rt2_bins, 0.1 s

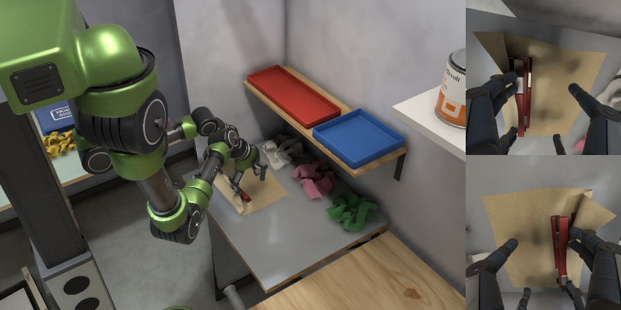R 488 65 952, 5 0 -100, -100 -1 -5, 82, tips 0 -50 145, 12 49 147, -12 49 147. L 487 197 951, 5 0 -100, 100 5 5, 81, tips 0 49 146, 12 -49 147, -12 -49 147. Base. Camera -50 -884 1997, 35 68 -64, 86 -50 -7

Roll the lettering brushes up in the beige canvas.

0 129 128 128 128 128 128 89 128 128 128 128 128 128 128 128 128 129 128 128 128 128 128 90 128 128 128 128 128 128 128 128 128 128 128 128
